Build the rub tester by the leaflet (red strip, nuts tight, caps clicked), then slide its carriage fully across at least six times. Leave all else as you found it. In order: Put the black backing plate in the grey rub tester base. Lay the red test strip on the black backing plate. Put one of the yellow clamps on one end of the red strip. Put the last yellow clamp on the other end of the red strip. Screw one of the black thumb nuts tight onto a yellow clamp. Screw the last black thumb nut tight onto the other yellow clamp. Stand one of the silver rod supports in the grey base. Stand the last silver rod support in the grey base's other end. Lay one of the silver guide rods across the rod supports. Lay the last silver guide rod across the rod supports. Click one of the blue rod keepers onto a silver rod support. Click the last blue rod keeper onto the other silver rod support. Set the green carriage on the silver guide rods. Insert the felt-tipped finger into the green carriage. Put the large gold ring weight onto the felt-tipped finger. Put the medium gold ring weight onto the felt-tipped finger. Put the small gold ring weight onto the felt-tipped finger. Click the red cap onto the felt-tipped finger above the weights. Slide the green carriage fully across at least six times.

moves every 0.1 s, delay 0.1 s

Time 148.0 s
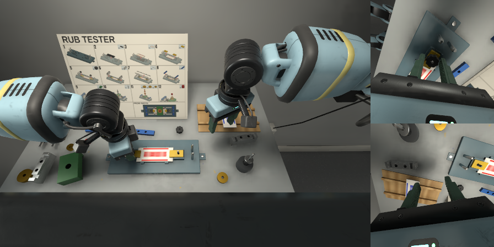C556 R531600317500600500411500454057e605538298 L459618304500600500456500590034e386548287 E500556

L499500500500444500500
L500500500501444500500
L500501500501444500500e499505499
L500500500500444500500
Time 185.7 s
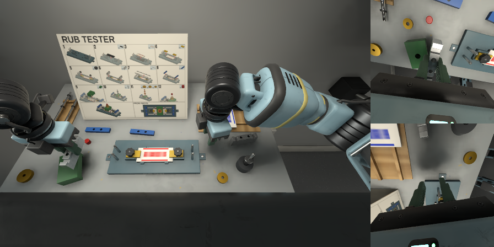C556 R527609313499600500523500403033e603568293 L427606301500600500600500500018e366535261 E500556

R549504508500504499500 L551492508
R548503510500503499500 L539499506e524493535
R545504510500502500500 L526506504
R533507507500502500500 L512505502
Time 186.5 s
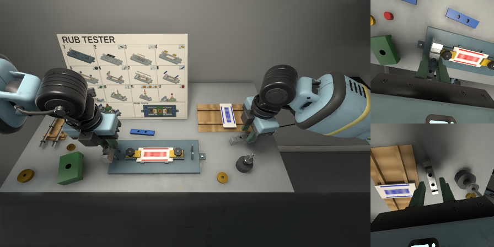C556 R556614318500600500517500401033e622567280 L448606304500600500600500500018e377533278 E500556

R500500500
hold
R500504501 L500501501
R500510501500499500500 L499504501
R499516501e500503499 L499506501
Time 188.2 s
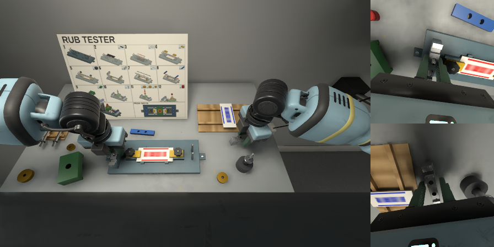C556 R555624319500600501518501402033e622570279 L448620305500600500600500500018e378540280 E500556

hold
R500500500500500500476 L500501500500500500515
hold
hold
hold
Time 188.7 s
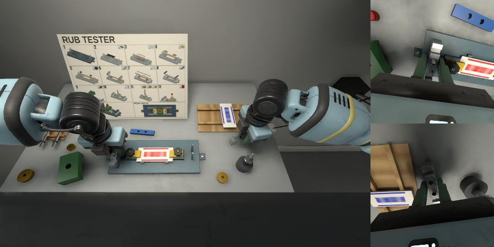C556 R555624319500600501518501402018e622570279 L448621304500600500600500500033e378540280 E500556

hold
hold
R499496500500498500500 L500495500e499493500
R497489499500495500500 L500486500
R488482497500489500500 L500477500
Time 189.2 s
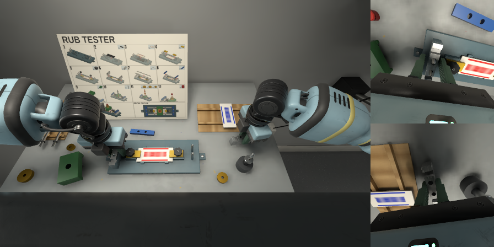C556 R555623319500600501520501402018e622569279 L448619304500600500600500500033e378538280 E500556

R475479494500480500500 L499471500
R465479490499472500500 L493466504500500500483
R461481488499468500500e476493522 L484460509500499502500
R461483487500466500500e474492522 L473465516500499503500
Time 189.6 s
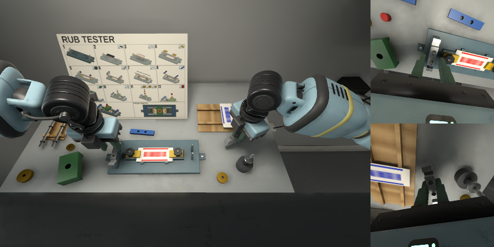C556 R544614315500600500551500414018e614567287 L445606305500600500600500500018e375532276 E500556

R462483486500465500500 L462479522500500504500
R462484486500465500500 L454494526499500505500
R462484487500466500500 L452504528499500505500
R460487487499466500500 L452512528500500505500e494503491
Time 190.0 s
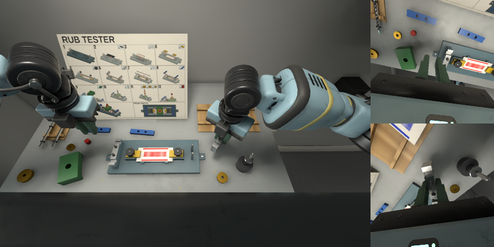C556 R528607310500600501587501450018e601564296 L429598316494600500600506500016e371531269 E500556

R458489486499467500500e462485520 L454516527500500506500
R462494488500472500500e467481517 L454516527501500506500
R474502491500480500500e476490510 L453515527500500505500
R485503495500488501500 L453511529501500505500
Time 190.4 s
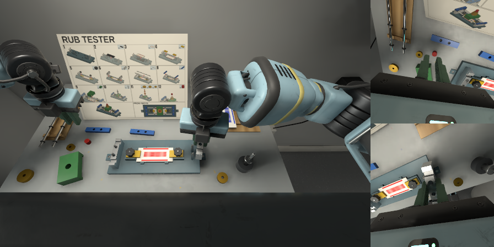C556 R512604304500600500600500493018e587558302 L409604327486599500599514500016e370533268 E500556

R494504497 L453511528500500506500
L454510528500500505500
L455513528500500505500
L462515524501500504500
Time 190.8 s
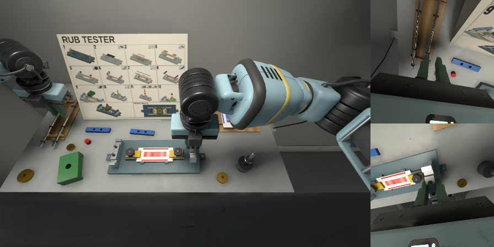C556 R509605303499600500600501500018e586559303 L391608338480598499598520501016e371535270 E500556

L474517516501500503500e507503510
L486513509e505502507
L495506504
hold
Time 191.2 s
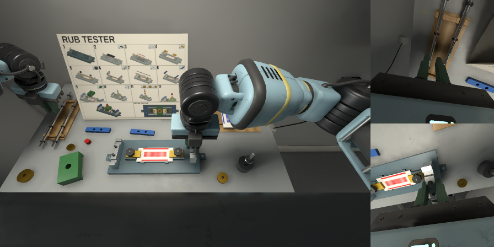C556 R509605303499600500600501500018e586559303 L379615346476597500597524501016e374537274 E500556

hold
R500502501500499500500 L499508500500501501500
R500504502501498500500 L496516500
R500505501 L495519500
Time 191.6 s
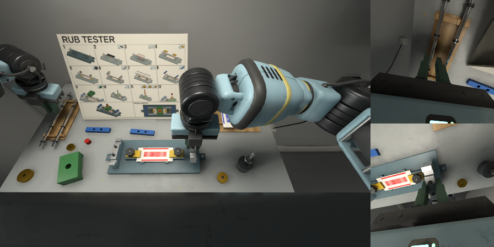C556 R509606303499600500600501500018e586559303 L379616346476597500597524500016e374538275 E500556

R500506500 L495517501
R500508500 L497512500
R500510500 L499507500
R500514500
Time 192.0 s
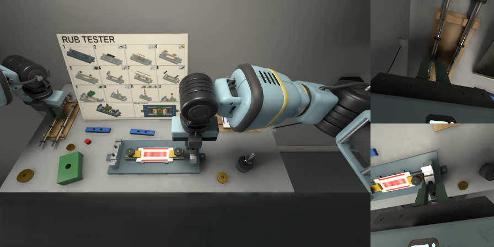C556 R509609304499600501600501501018e586561302 L377623346476597500597524500016e375541276 E500556

R500518500 L500501500
R500519500
R500517500
R500514500
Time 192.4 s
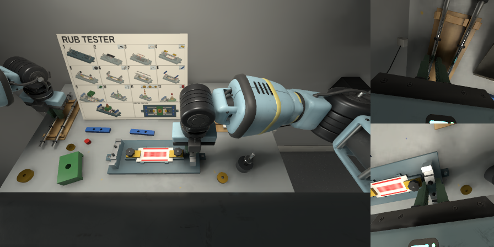C556 R509616304499600500600501501018e586565301 L377624346475597500597525500016e375541276 E500556

R500510500
hold
R500501500
hold
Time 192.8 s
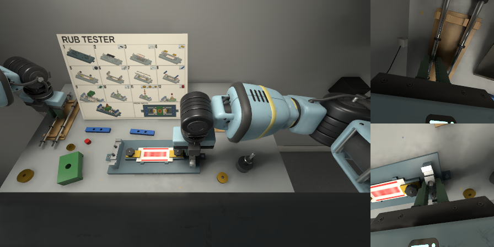C556 R509620304499600501600501501018e586567300 L377624346476597500597524500016e375541276 E500556

hold
R500501500500500500515 L500500500500500500484
hold
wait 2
R500496500 L501496499
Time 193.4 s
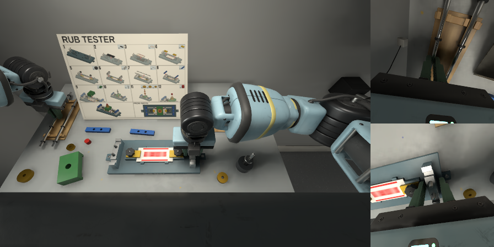C556 R509620304499600501600501501033e586567300 L377624346475597500597525500007e375541276 E500556

R500488500 L502488498501498499500
R500479500500497500500 L510480494502494499500
R500473501500493500500e500482506 L522477488502490498500
R503470506500485500500 L533477482503486498500
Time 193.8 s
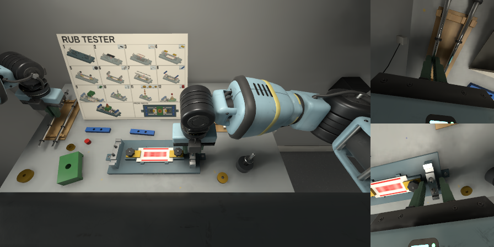C556 R509612304499600501600501506033e586563302 L382617343477597500597523508007e373538273 E500556

R507467514500475499500 L539479478504483497500
R511472523500469499500 L541481478504482497500e496490493
R514481529499466500500 L540484479503482497500
R518488532499465500500 L541486480503482497500
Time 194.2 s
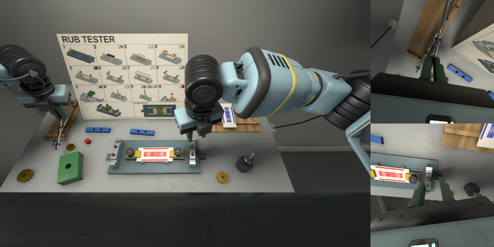C556 R513601313499600500589500547033e590554303 L398609334481598501592518534007e370535269 E500556

R521491532500465499500 L540488481503482497500
R522492531501465500500 L540489483503481497500
R523492531500465500500 L540491485502481496500
R523495532500466499500 L541494487502482496500e509495512
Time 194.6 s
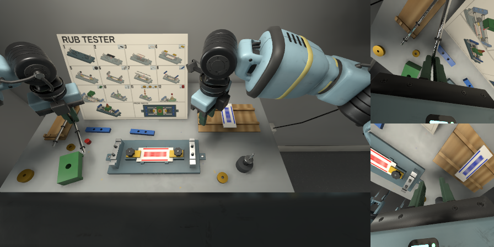C556 R522597326499600500554501584033e595550302 L415604326485599500580512559007e371533271 E500556

R522498535500466499500 L542496490502482497500e511494515
R519503530500470500500 L542497492503481497500e513496517
R514509521500478500500 L542498492502481497500e516498519
R507509511501487500500 L542498492502482497500e518498520
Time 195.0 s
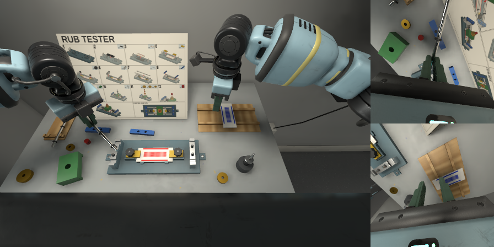C556 R530597337500600499518501598033e597548301 L431603322489599500564507576007e375531276 E500556

R502505504 L543498492502482497500e519497520
L543500491502481497500e520498520
R500499501500500500500 L545498491502481496500
L545501490501482497500
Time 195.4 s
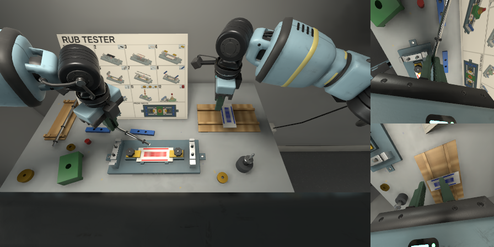C556 R531600340500600500510500599033e597549301 L452603318493600500538502592007e386531287 E500556

L547502490501481497500
L548506490501481497500
L548511489500482496500e535505522
L539516491500484497500
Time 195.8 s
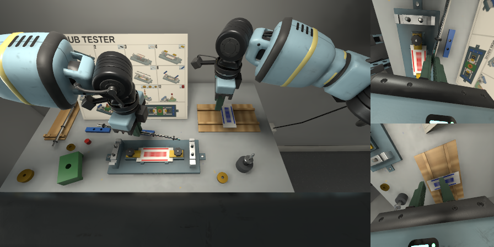C556 R531600340500600500510500599033e597549301 L470604314497600500515500599007e396532294 E500556

L524519494500488498500
L511516497501493498500
L504508499
hold
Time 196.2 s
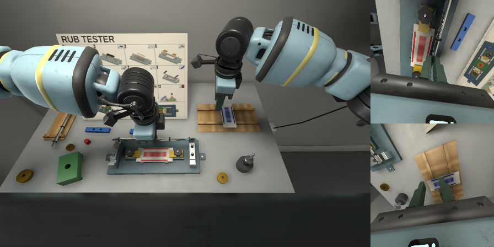C556 R531599340500600500510500599033e597549301 L479611311500600500500500600007e405535299 E500556

hold
hold
L498502501
L497504501500500499500
L498505500
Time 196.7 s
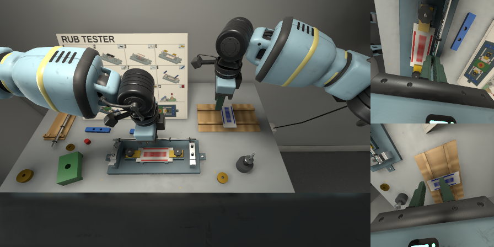C556 R531599340500600500510500599033e597549301 L479612312500600500500500600007e405536300 E500556

L499505499
L500506500
L500507500
L500508500
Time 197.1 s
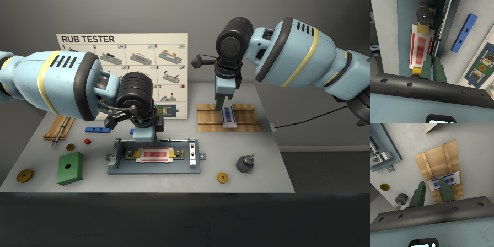C556 R531599340500600500510500599033e597549301 L478614312501600500500500600007e404538299 E500556

L500507500
hold
hold
hold
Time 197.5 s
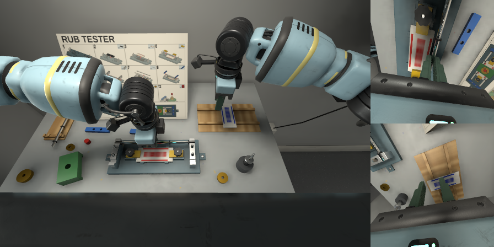C556 R531599340500600500510500599033e597549301 L478617312501600500500500600007e405539299 E500556

L500500500500500500510
L500500500500500500509
hold
hold
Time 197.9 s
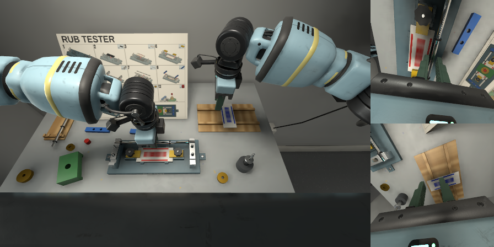C556 R531599340500600500510500599033e597549301 L478617312501600500500500600016e405539299 E500556

L500496500
L500487500
L493482502500503500500
L482483507500508501500
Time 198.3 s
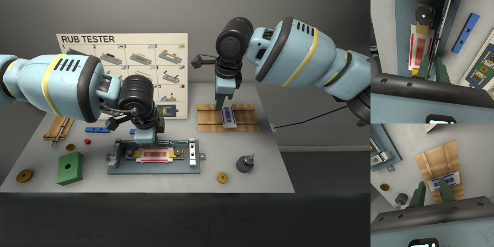C556 R531599340500600500510500599033e597549301 L478613312501600501501499600016e403537299 E500556

L471487512499513502500
L463491515499517502500e476491485
L460495516500519502500e475493483
L460497515500519502500
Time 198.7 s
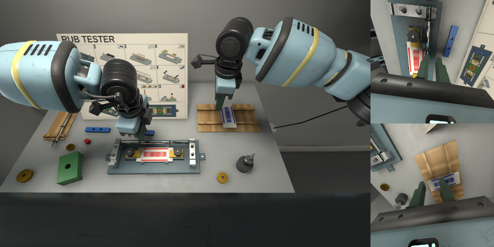C556 R531600340500600500510500599033e597549301 L465608317499600500521500598016e393533293 E500556

L461498514499519502506
L463499514499519502500
L464499514499519502500
L465499513499519502500
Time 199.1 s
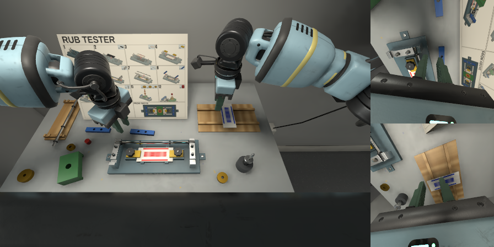C556 R531600340500600500510500599033e597549301 L451608323497600500544502590022e386534287 E500556

L465499512499519502500
L465500512499519502500e487498487
L465501511499519502500e489497488
L465501511499519502500
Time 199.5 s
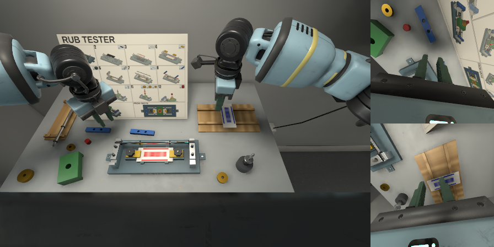C556 R531600340500600500510500599033e597549301 L434607329494600500570505571022e379533280 E500556

L465501512499519502500
L464503512498519502500
L464502512498519502500
L464502513498519502500
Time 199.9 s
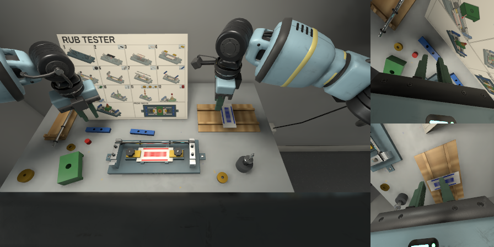C556 R531600340500600500510500599033e597549301 L419608334491600500587508549022e375535276 E500556

L464502514498519502500
L463503514498519502500
L461505515498519502500
L460508516498519502500e500500500
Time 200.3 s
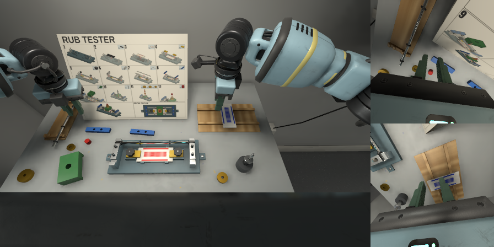C556 R531600340500600500510500599033e597549301 L403609340489599500597511523022e373536274 E500556

L465511514498517502500e502502503
L475513510499513502500
L486512506499508502500
hold
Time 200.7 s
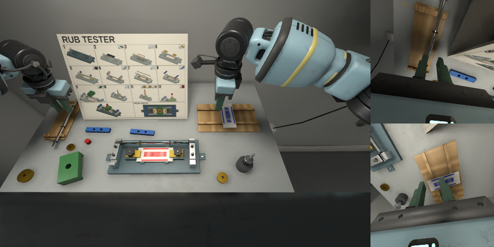C556 R531600340500600500510500599033e597549301 L390614345486599500599514501022e374538275 E500556

hold
hold
hold
L499509499
